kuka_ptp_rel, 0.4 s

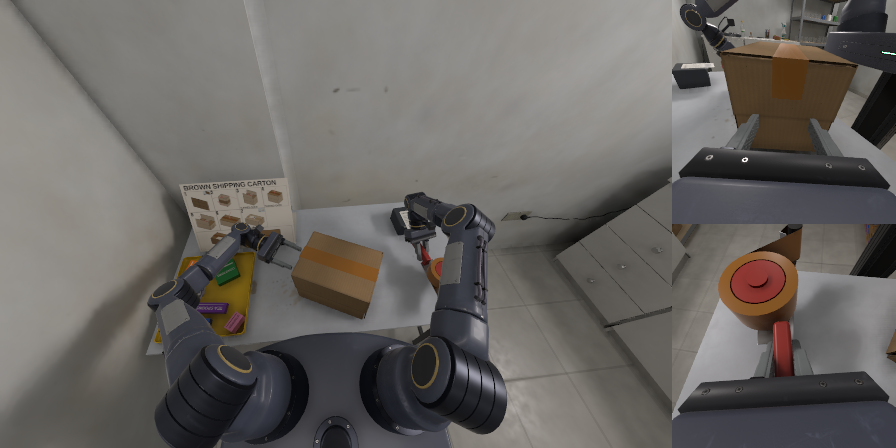R joints 23 80 13 45 -48 96 -12, 480 -369 75, -65 -17 -74, -28 96 2, 22. L joints 51 101 70 58 -33 93 -109, 473 139 116, -38 -90 -21, -92 39 0, 71. Torso joints 588. Base. Camera 49 -3 865, 61 -2 -79, -4 -100 0

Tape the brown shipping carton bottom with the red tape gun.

R: PTP_REL {A1 0.41, A2 7.17, A3 -1.26, A4 -7.19, A5 -0.36, A6 -2.03, A7 -1.44}
R: GRIP(47.9)
L: PTP_REL {A1 0.04, A2 -0.01, A3 -0.01, A4 0.08, A5 -0.01, A6 -0.03, A7 0.00}
